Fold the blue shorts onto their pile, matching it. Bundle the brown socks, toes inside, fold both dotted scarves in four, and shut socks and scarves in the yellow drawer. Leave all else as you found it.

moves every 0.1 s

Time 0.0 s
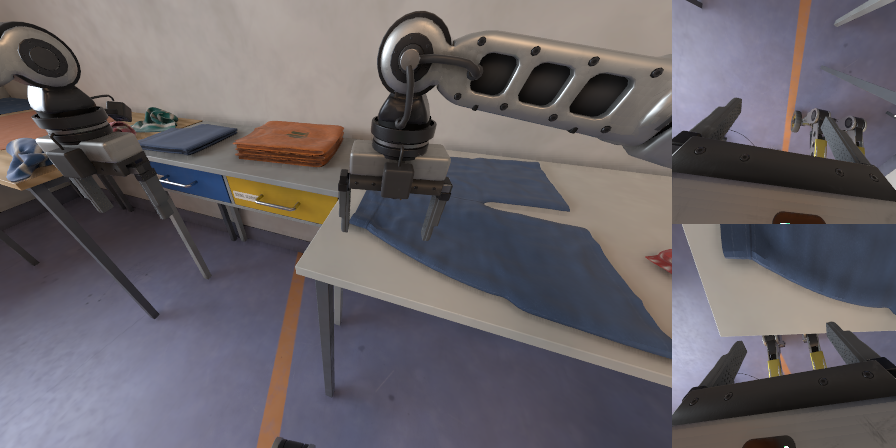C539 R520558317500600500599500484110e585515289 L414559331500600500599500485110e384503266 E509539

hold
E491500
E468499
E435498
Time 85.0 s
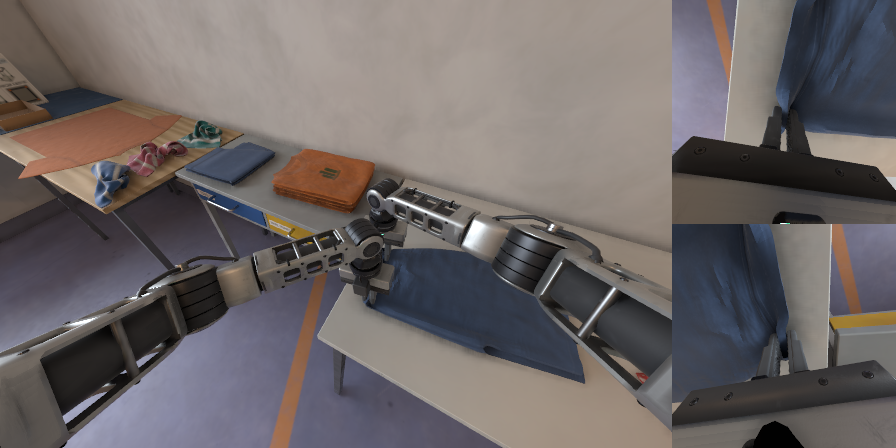C546 R535636349513599493410515540011e570565297 L522636317515599494590484460009e449578289 E500546

R502505500500500499494
R503505500500500499495
R503505499500500500495
R503505500499500500495
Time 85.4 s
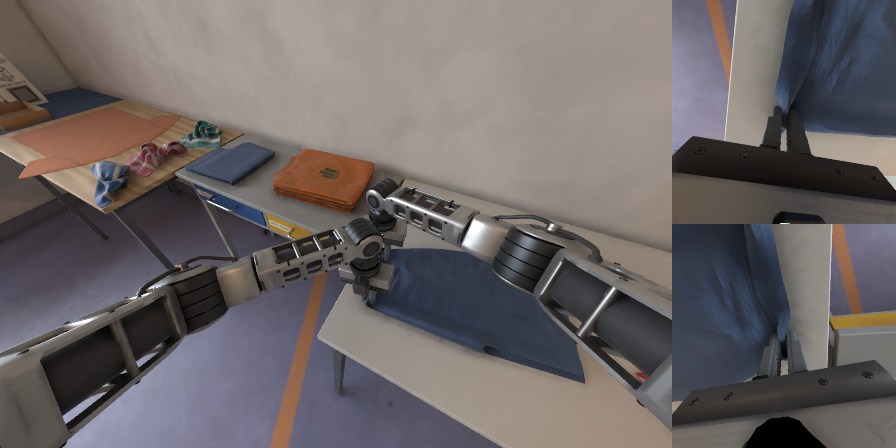C546 R535636349514599493410515540010e570565297 L522636317515599493590484460009e449578289 E500546

hold
hold
hold
hold
R503501499501500501500e508498499 L498500500500500502500
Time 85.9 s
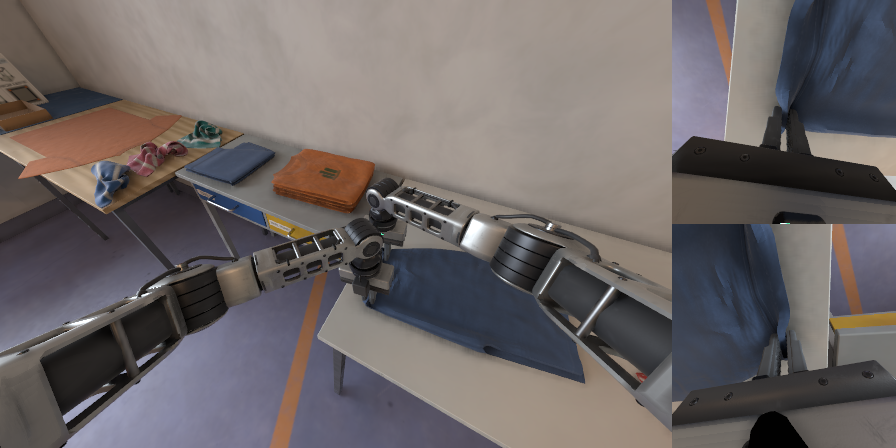C546 R535636349513599492409515540010e570565297 L522636317515599493590484460008e449578289 E500546

R503495499502500503500 L499494499501499504500
R503487500503500506500 L500485499503499507500
R502478500504500508500 L501478499504500508500
R501471500505500508500 L502472499504501508500
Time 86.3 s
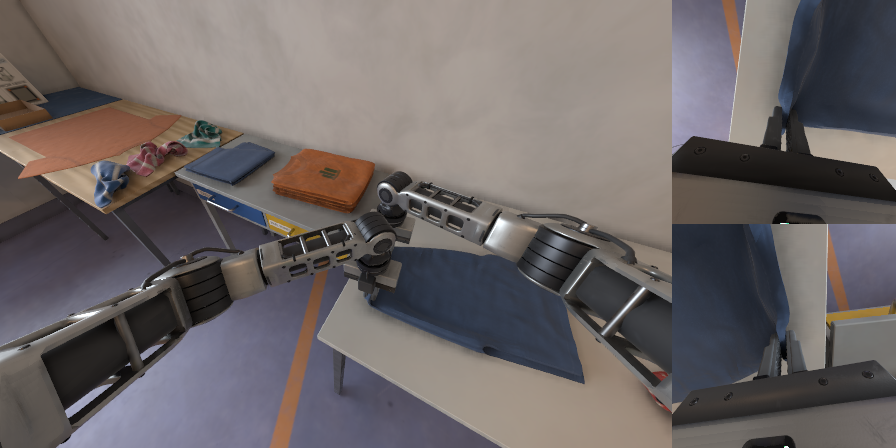C546 R536629348504600497409505540009e578563295 L522629316505600498591494460008e451576291 E500546

R501469500504500507500 L501469499504500508500
R501468500503500506500 L500468499503500507500
R501469500503500505500 L500469499502500505500
R500469500502500505500 L501469500502500504500
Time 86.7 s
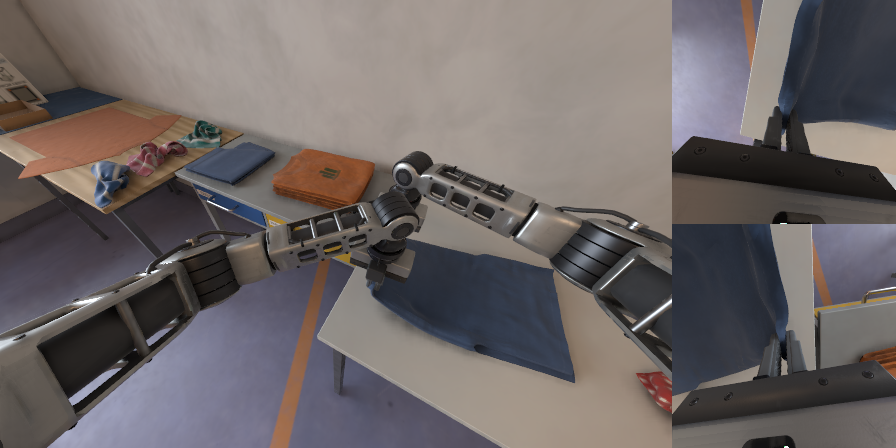C546 R537616348496600503409495540009e587560293 L522616316496600502591504460008e455570294 E500546

R500468500502500504500 L501468500502500504500e506479512
R500468500502500504500 L500468500502500505500e504469516
R500469500502500504500 L500469500502500504500e503467515
R500473500502500504500 L500472500502500504500e503470512
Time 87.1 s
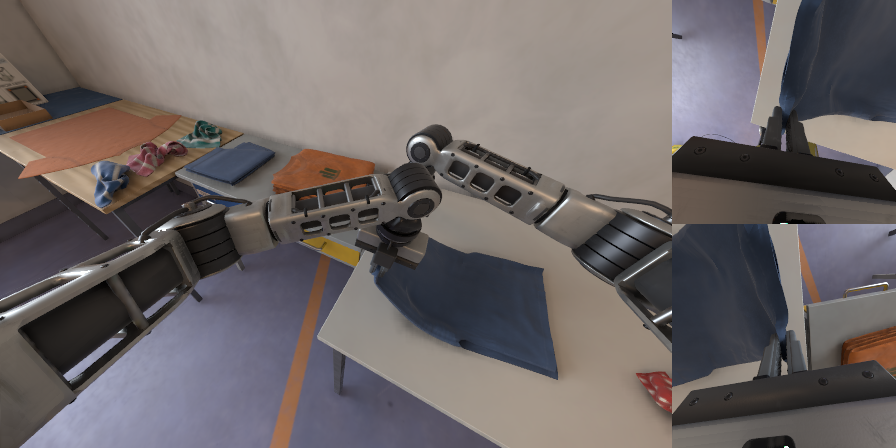C546 R537602348489599506409488540009e591556293 L523602316490599506591511460008e457559300 E500546

R499478500 L499477499501500503500e503475509
R499483501501500502500 L500483500501500502500e502481506
R499488501 L500489500e501486504
R500495500 L500495500500500501500e501492502
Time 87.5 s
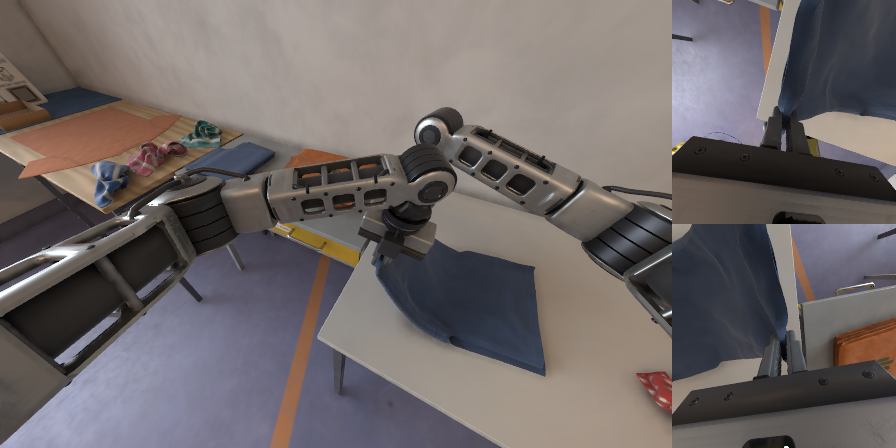C546 R537595348487599507409485540009e593553293 L522596316487599507591514460008e458550303 E500546

L499498500
hold
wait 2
R500495500501500501500 L500495500500500501500
R500488500502500502500 L500489500501500501500e501487503
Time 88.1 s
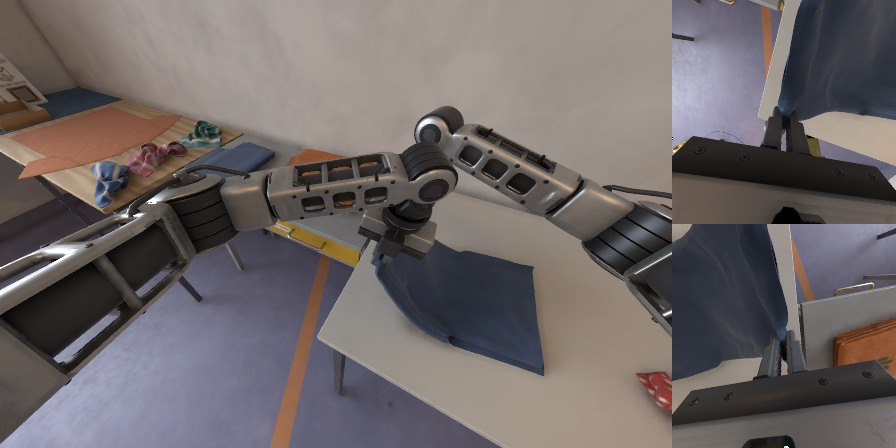C546 R536595348487599507410485540009e593553293 L522595316487599507591515460008e459549303 E500546

R500480500502500502500 L500481500502500502500e502477505
R499474500502499503500 L498475500503500503500e503472505
R498469500503499504500 L498471499503500504500e504465504
R498466499503500504500 L498468498503500504500e505459503
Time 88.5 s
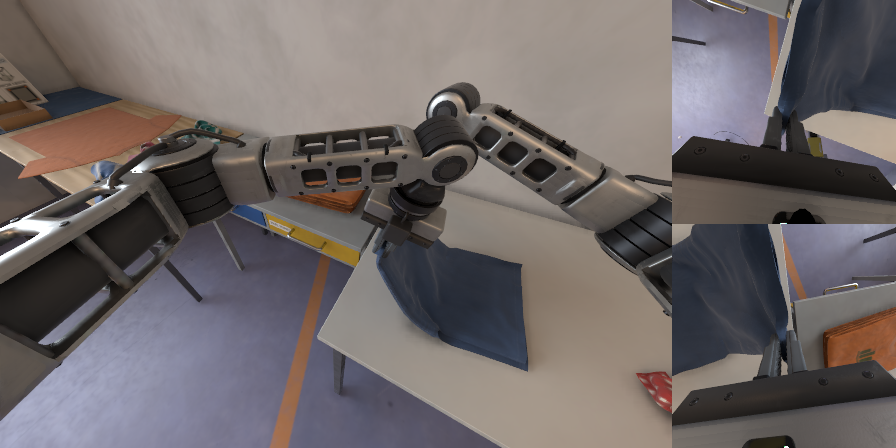C546 R536584348482598511410479539009e595549293 L522585316483598511590520461008e460537305 E500546

R499466498503500504500e505486501 L499467498503500504500e506459500
R498466498503500504500 L498468498502500504500e505458497
R498466499503500504500 L498468498502499505500e506457494
R497467498503500504500 L497468498503499505500e506460492
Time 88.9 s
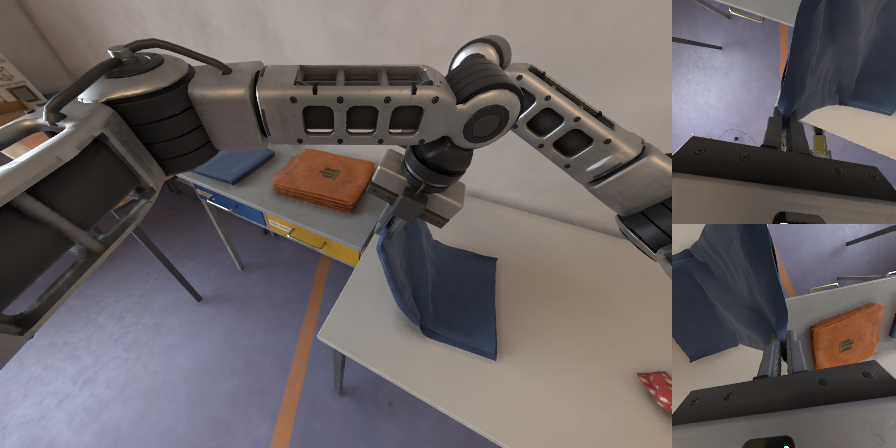C546 R535571347477596514411473538009e597544293 L521572315477596514589527462008e462518304 E500546

R497466498504500504500 L497468498503500504500e505460490
R497467498504499504500 L497469498503500504500e505460487
R497467498503499504500 L497469498503500504500e505462485
R496467498503500504500 L496469498503500504500e503464483
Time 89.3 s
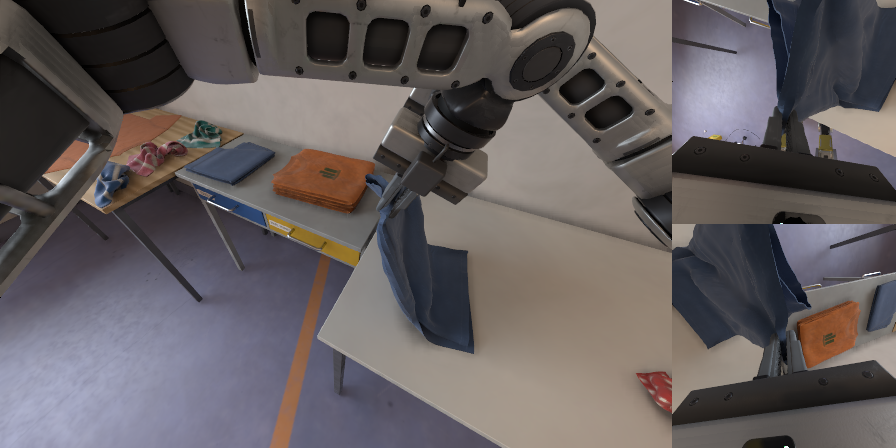C546 R534557347471594519413466536009e598539294 L520559314471594519587534464008e464502299 E500546

R493467499503501504500 L493469499504500503500e500471486
R491468499504500503500 L491469499504500503500e497474486
R489468500504500503500 L489470500503500503500e496474485
R488468501504500503500 L488470501503500504500e495473483
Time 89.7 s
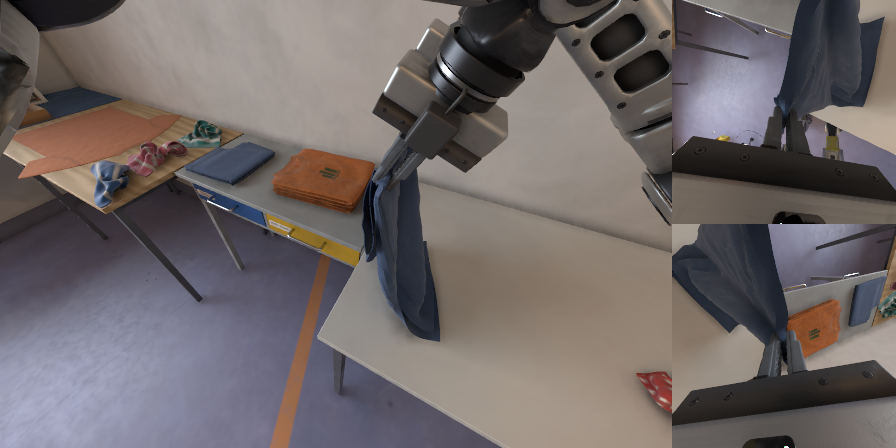C546 R531541346466591525415459534009e595533296 L516544314466591524585541466008e463489292 E500546

R487467501503500504500 L486470501504500504500e493474482
R486468501503500504500 L484470501504500504500e492475481
R484468501504500503500 L483470501503501503500e491476481
R484469501504501503500 L483471502503501503500e491477480
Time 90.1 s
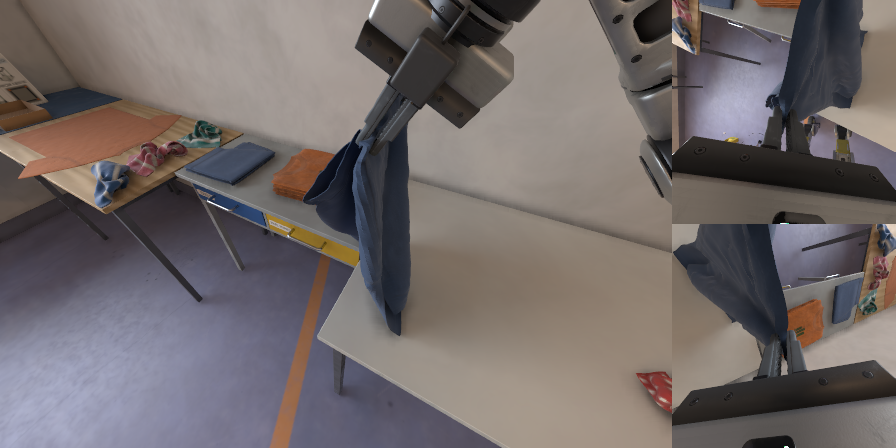C546 R524527346461587529418453532009e590526299 L510531314462588529582547468008e460478284 E500546

R485473500503501503500 L484474502503500503495e493481481
R487477500503500502500 L486479501503500503500e493487486
R491483501502500502500 L490484501502500502500e494492492
R493489501502500502500 L493489501502500502500
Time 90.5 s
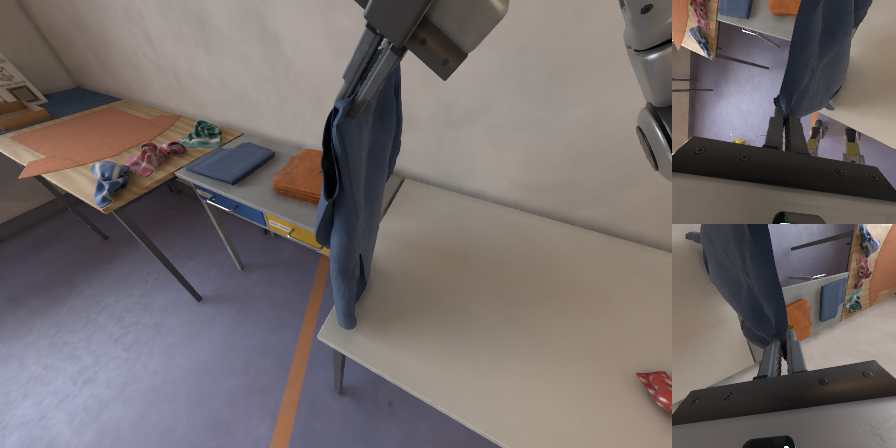C546 R519517347458585533420449530009e585520300 L504522315459585533580551469005e457472278 E500546

R497495500501500501500
R499498500 L499499500
hold
R500500500
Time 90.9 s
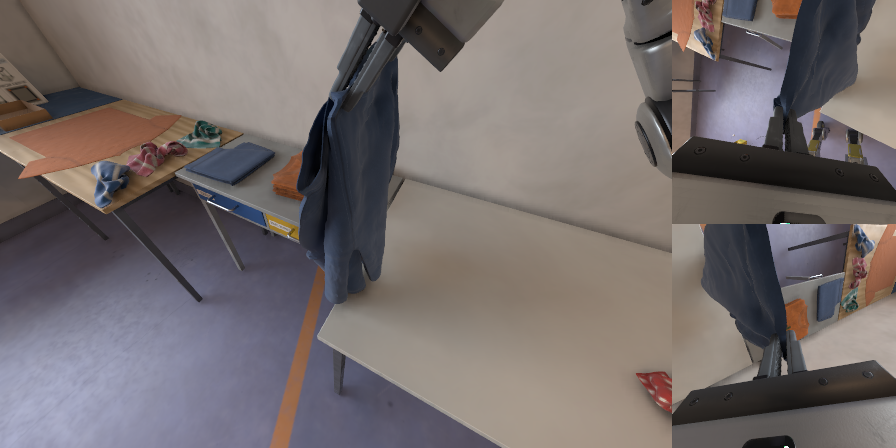C546 R518515347458584533420448530009e585519300 L503521315458584534580552470005e456472278 E500546

hold
hold
hold
hold
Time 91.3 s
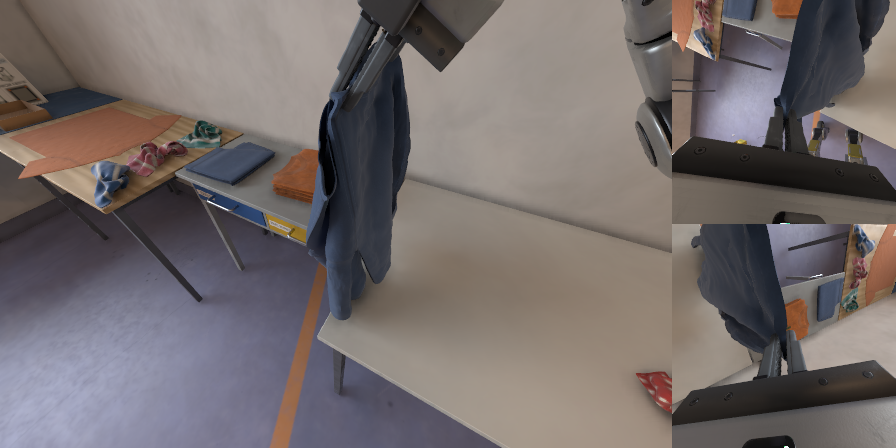C546 R518515347458584533420448530009e585519300 L503521315458584534580552470005e456472278 E500546

hold
hold
hold
hold
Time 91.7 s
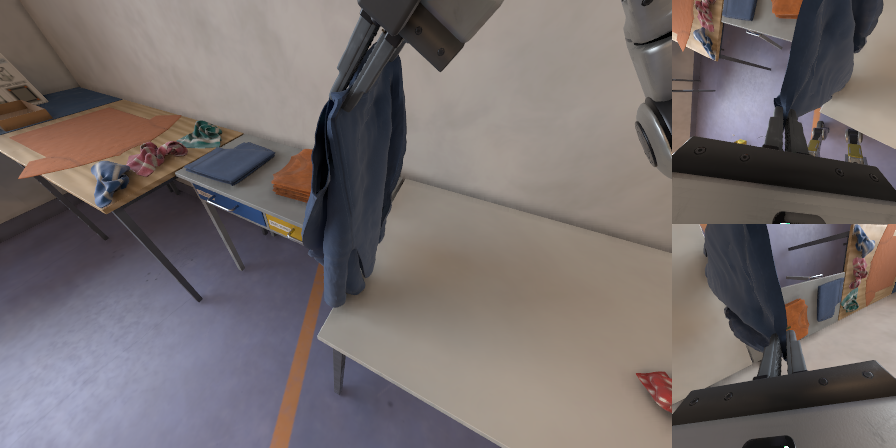C546 R518515347458584533420448530009e585519300 L503521315458584534580552470005e456472278 E500546

hold
hold
hold
hold
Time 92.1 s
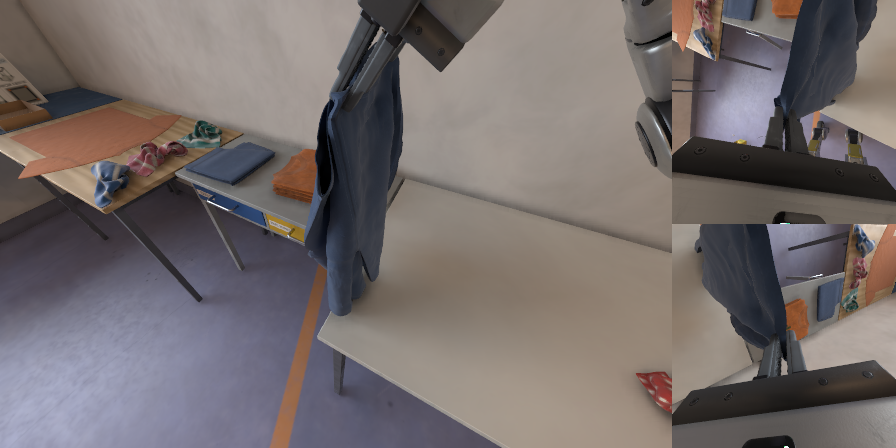C546 R518515347458584533420448530009e585519300 L503521315458584533580552470005e456472278 E500546

hold
hold
hold
hold
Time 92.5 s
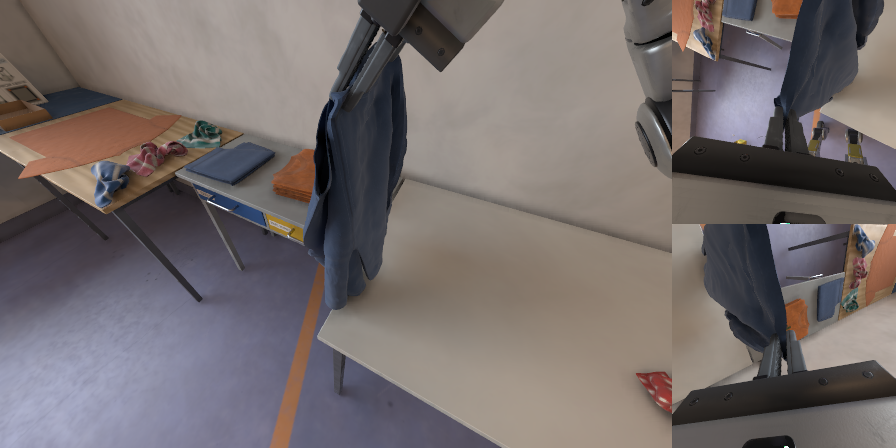C546 R518515347458584533420448530009e585519300 L503521315458584534580552470005e456472278 E500546

hold
hold
hold
hold
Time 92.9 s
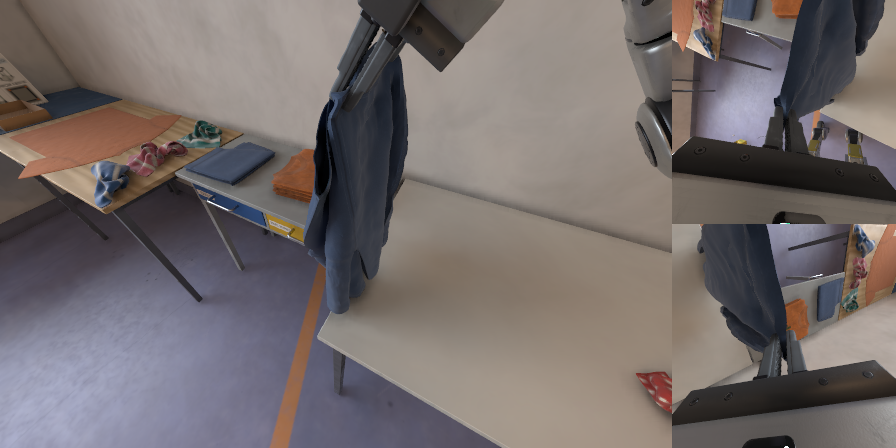C546 R518515347458584533420448530009e585519300 L503521315458584534580552470005e456472278 E500546

hold
hold
hold
hold
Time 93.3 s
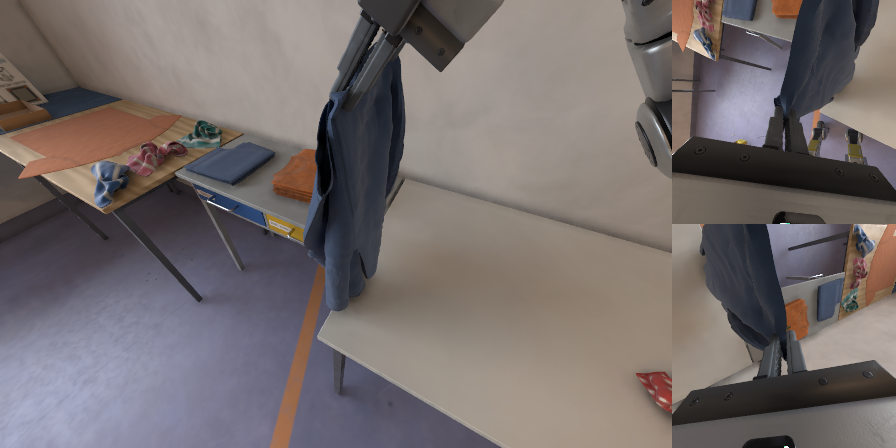C546 R518515347458584533420448530009e585519300 L503521315458584534580552470005e456472278 E500546

hold
hold
hold
hold
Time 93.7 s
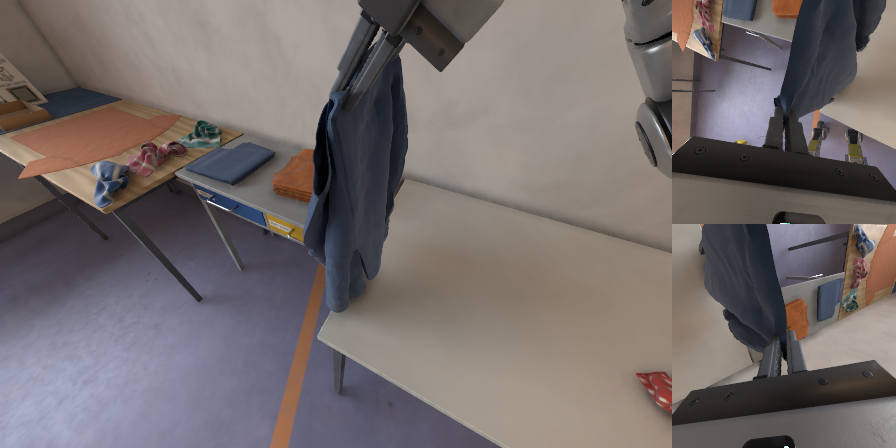C546 R518515347458584533420448530009e585519300 L503521315458584534580552470005e456472278 E500546

hold
hold
hold
hold
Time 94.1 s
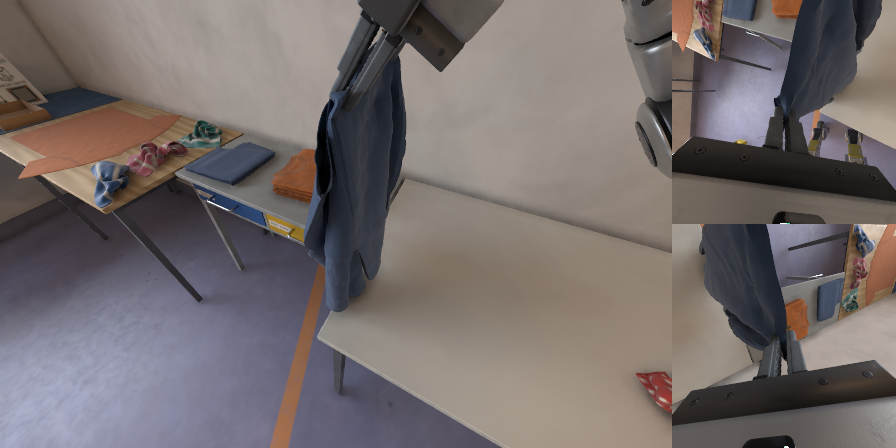C546 R518515347458584533420448530009e585519300 L503521315458584534580552470005e456472278 E500546

hold
hold
hold
hold
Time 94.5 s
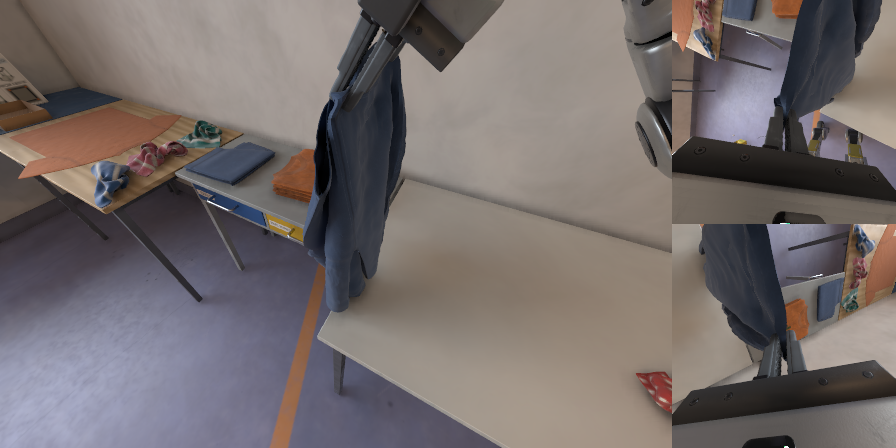C546 R518515347458584533420448530009e585519300 L503521315458584534580552470005e456472278 E500546

hold
hold
hold
hold
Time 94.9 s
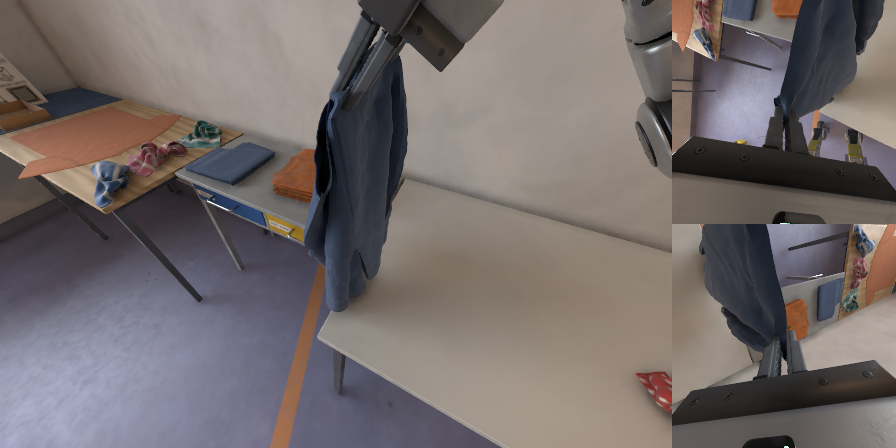C546 R518515347458584533420448530009e585519300 L503521315458584534580552470005e456472278 E500546

hold
hold
R499497500499500498500 L499495500499500499500
R498494499497501497500e494485500 L497491500497501497500
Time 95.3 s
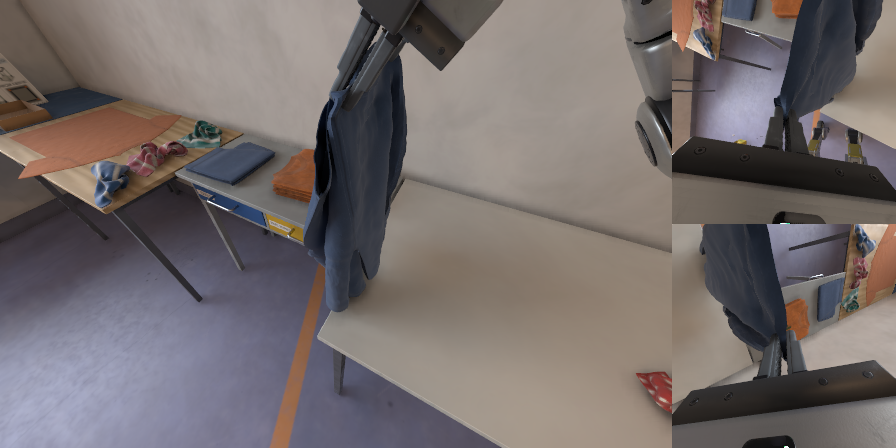C546 R518515347459585533419449530009e584519301 L503520315459585533580551469005e456472278 E500546

R497489499495503495500e491475498 L495486500494502495500e489496496
R497486500493504494500e486470497 L494483500493503494500e488494493
R497486500493503494500e483469497 L494481500493503494500e488495495
R497487499494503494500e484472496 L495483500494503494500e489498499
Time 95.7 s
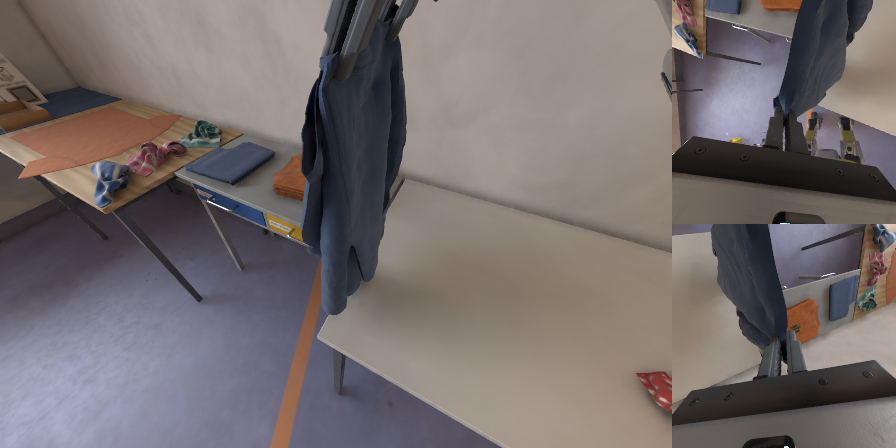C546 R517510347467591526417459538009e579507300 L500513315467591526583541462005e451470276 E500546

R498490499495502495500e486478496 L496487500495503495500e491500501
R499493500497501497500e490485497 L497491500496502497500
R500496500498501499500 L499495500
hold
